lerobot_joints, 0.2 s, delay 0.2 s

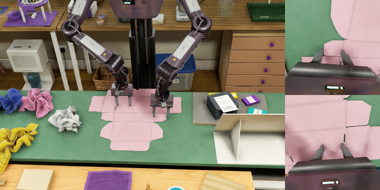R joints 61 19 -91 75 -72 -23 143, 454 -59 15, 0 0 -100, 1 -100 0, 56. L joints 64 24 -89 62 -67 -13 124, 533 142 15, 0 -7 -100, 1 -100 7, 57. Torso joints 821. Base. Camera 1765 203 1203, -76 -9 -65, -8 100 -5
{"right_j1.pos": 61.5, "right_j2.pos": 18.9, "right_j3.pos": -91.4, "right_j4.pos": 75.4, "right_j5.pos": -71.8, "right_j6.pos": -23.4, "right_j7.pos": 142.6, "right_grip.pos": 51, "left_j1.pos": 64.0, "left_j2.pos": 24.3, "left_j3.pos": -89.2, "left_j4.pos": 61.6, "left_j5.pos": -67.0, "left_j6.pos": -12.8, "left_j7.pos": 124.2, "left_grip.pos": 52, "t1.pos": 820.5, "forward.pos": 0.0, "left.pos": 0.0, "turn_left.pos": 0.0}

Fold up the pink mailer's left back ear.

{"right_j1.pos": 60.7, "right_j2.pos": 18.4, "right_j3.pos": -92.0, "right_j4.pos": 73.6, "right_j5.pos": -70.3, "right_j6.pos": -23.2, "right_j7.pos": 141.2, "right_grip.pos": 51, "left_j1.pos": 64.7, "left_j2.pos": 24.5, "left_j3.pos": -88.1, "left_j4.pos": 62.9, "left_j5.pos": -68.4, "left_j6.pos": -12.5, "left_j7.pos": 125.5, "left_grip.pos": 51, "t1.pos": 819.2, "forward.pos": 0.1, "left.pos": 0.0, "turn_left.pos": 0.0}
